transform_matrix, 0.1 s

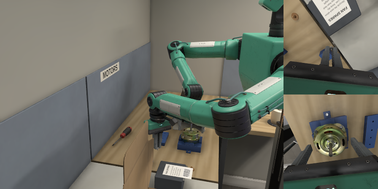R 389 -79 938, 0 0 -100, 96 -27 0, 108. L 584 169 982, 0 1 -100, 87 49 1, 8. Base. Camera 660 1187 1563, -1 -95 -32, -100 1 0
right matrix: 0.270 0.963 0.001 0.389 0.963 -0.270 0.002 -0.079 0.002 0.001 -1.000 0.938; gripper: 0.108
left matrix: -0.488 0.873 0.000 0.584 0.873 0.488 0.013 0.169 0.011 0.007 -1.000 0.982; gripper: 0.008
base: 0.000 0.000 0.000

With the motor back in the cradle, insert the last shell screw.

right matrix: 0.269 0.963 0.002 0.389 0.963 -0.269 0.002 -0.079 0.002 0.001 -1.000 0.986
left matrix: -0.488 0.873 0.001 0.583 0.873 0.488 0.015 0.169 0.012 0.008 -1.000 0.982; gripper: 0.005
